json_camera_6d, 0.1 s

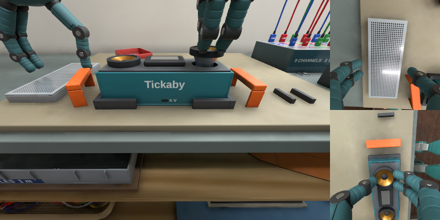R 59 -99 182, 0 83 55, 0 55 -83, 28, tips 0 -22 145, 12 23 147, -12 23 147. L -206 -94 262, 1 83 56, 100 -2 1, 84, tips 0 51 145, 12 -50 147, -12 -49 147. Base. Head 0 33. Camera 118, 0 -83 -55
{"right": {"position": [0.059, -0.099, 0.182], "rotation": [1.000, -0.002, 0.001, 0.002, 0.552, -0.834], "gripper": 0.028, "thumb": [0.000, -0.022, 0.145], "index": [0.012, 0.023, 0.147], "middle": [-0.012, 0.023, 0.147]}, "left": {"position": [-0.206, -0.094, 0.262], "rotation": [-0.019, -0.560, 0.828, 1.000, -0.018, 0.010], "gripper": 0.084, "thumb": [0.000, 0.051, 0.145], "index": [0.012, -0.050, 0.147], "middle": [-0.012, -0.049, 0.147]}, "base": [0.000, 0.000, 0.000], "head": [0.001, 0.584]}

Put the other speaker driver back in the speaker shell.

{"right": {"position": [0.059, -0.093, 0.188], "rotation": [1.000, -0.005, -0.011, -0.007, 0.551, -0.835], "gripper": 0.013, "thumb": [0.000, -0.002, 0.136], "index": [0.012, 0.007, 0.141], "middle": [-0.012, 0.007, 0.141]}, "left": {"position": [-0.206, -0.079, 0.273], "rotation": [-0.019, -0.553, 0.833, 1.000, -0.018, 0.010], "gripper": 0.084, "thumb": [0.000, 0.052, 0.145], "index": [0.012, -0.051, 0.147], "middle": [-0.012, -0.050, 0.147]}, "base": [0.000, 0.000, 0.000], "head": [0.001, 0.584]}
